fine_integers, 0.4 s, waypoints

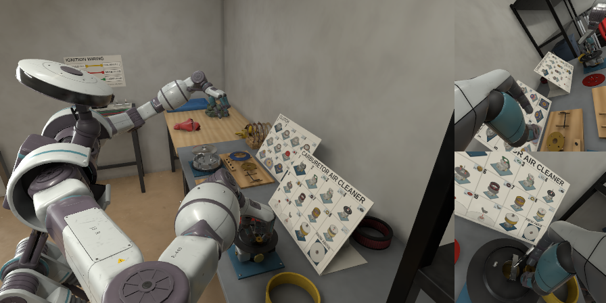R 609 -299 124, 4 -1 -100, 94 -32 5, 6, tips 24 40 153, 24 76 154, 9 55 78. L 750 449 307, 18 -35 -92, -44 81 -39, 12, tips 22 -35 153, 23 -81 155, 9 -54 92. Base. Camera 275 -925 774, 31 85 -43, 94 -35 -1
60938,-29929,12409,25269,18035,439,560,2413,3980,15306,2392,7621,15443,898,5540,7844,74970,44917,30684,-7394,28966,-5914,1216,2163,-3477,15279,2343,-8058,15454,887,-5408,9244,0,0,0

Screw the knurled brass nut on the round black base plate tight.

60849,-30227,12409,25371,17829,325,0,2517,7294,13981,2965,4497,14121,897,5502,7912,74806,44672,30904,-7383,28955,-5885,1253,2177,-3502,15279,2315,-8085,15454,885,-5436,9235,-13,-14,-11
